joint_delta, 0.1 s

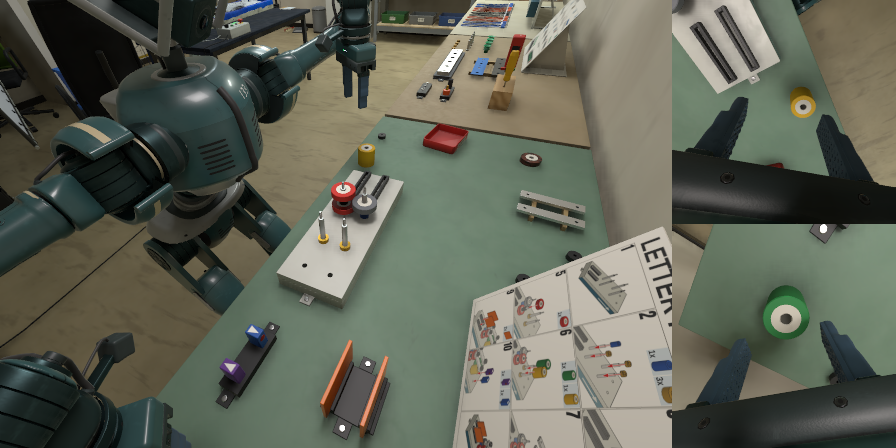R joints 108 92 -98 108 -88 100 -119, 347 -478 105, 0 -1 -100, 70 71 -1, 67. L joints 120 69 -80 128 -56 112 -63, 285 264 244, 0 0 -100, -77 64 0, 67. Torso joints 286. Base. Camera 585 -420 542, -34 63 -70, 90 44 -5

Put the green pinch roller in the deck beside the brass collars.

R468504480511489454511500 B500500500
